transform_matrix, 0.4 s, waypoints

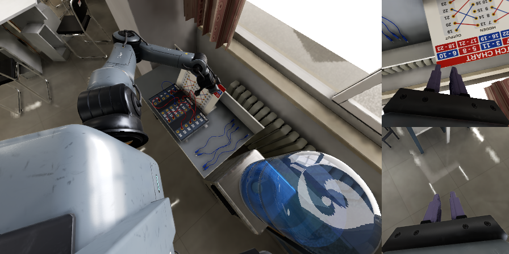R -278 34 820, -51 5 -86, -2 100 7, 24. L 464 508 1100, 51 30 -81, -11 95 29, 24. Base. Head 74 69. Camera 175 54 1745, 10 35 -93, 96 -27 0
right matrix: -0.858 -0.015 -0.513 -0.278 -0.048 0.997 0.052 0.034 0.511 0.069 -0.857 0.820; gripper: 0.024
left matrix: -0.855 -0.110 0.506 0.464 0.056 0.952 0.301 0.508 -0.515 0.285 -0.808 1.100; gripper: 0.024
base: 0.000 0.000 0.000
head: 1.293 1.199

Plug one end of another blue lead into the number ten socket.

right matrix: -0.858 -0.015 -0.513 -0.278 -0.048 0.998 0.051 0.033 0.511 0.069 -0.857 0.820
left matrix: -0.681 -0.476 0.556 0.538 -0.378 0.879 0.290 0.419 -0.627 -0.013 -0.779 1.029
